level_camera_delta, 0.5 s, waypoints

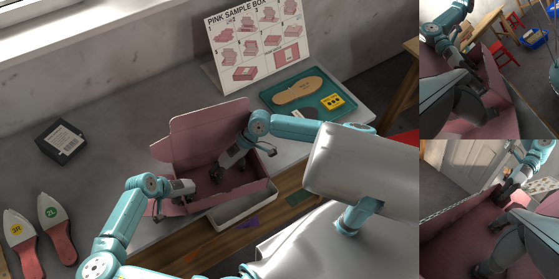R 64 1134 636, 1 100 -6, -90 -2 -43, 82, tips 12 1 124, 21 100 126, 4 95 125. L -74 1122 535, 6 100 4, -86 7 -50, 0, tips 14 -32 123, 20 -43 123, 7 -46 124. Base. Camera 1931, 0 82 57, 100 0 0

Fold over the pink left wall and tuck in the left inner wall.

R503509500499501500503t503498500i501501499m500501500 L500512500491500514500t504473488i499514492m498507496 B500501500
